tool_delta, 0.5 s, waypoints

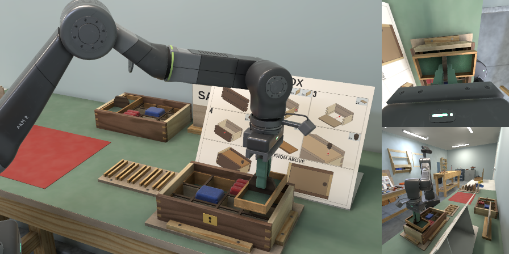R 145 543 884, -3 100 -5, -45 -6 -89, 9. Base. Camera 1504, -1 42 91, 100 2 0

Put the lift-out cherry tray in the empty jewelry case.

R500496513501500500491 B500500500
